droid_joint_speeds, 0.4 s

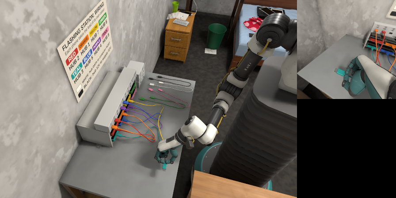R joints -3 11 95 -19 -57 86, 466 -352 851, 43 19 -88, 39 -92 -1, 0, tips 18 38 106, 19 52 108, 6 45 63, -10 43 57, -22 41 51. Torso joints 438. Base. Camera 846 -195 1768, -55 -35 -76, -54 84 0

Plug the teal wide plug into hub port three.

[-0.06, 0.09, 0.33, -0.22, -0.66, 0.55, 0.99, 0.002, 0.022, -0.014, 0.003, -0.020, -0.015, 0.000, 0.001, -0.004, -0.002, 0.000, -0.003, 0.000, 0.000, 0.000, 0.000, 0.000, 0.000, 0.000]
